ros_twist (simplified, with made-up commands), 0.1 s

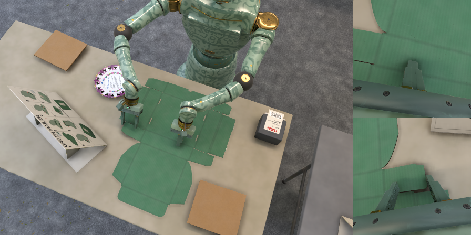R 766 -232 776, 58 8 -81, 4 -100 -7, 60. L 767 33 758, 51 -2 -86, -1 -100 1, 0. Base. Camera 1225 173 2140, -39 -13 -91, -35 93 1

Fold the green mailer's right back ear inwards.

right_twist: {linear: {x: -0.008, y: -0.005, z: -0.036}, angular: {x: 0.00, y: 0.00, z: 0.00}}
right_gripper: {position: 0.060}
left_twist: {linear: {x: 0.000, y: 0.000, z: 0.000}, angular: {x: 0.00, y: 0.00, z: 0.00}}
left_gripper: {position: 0.000}
cmd_vel: {linear: {x: 0.000, y: 0.000}, angular: {z: 0.00}}
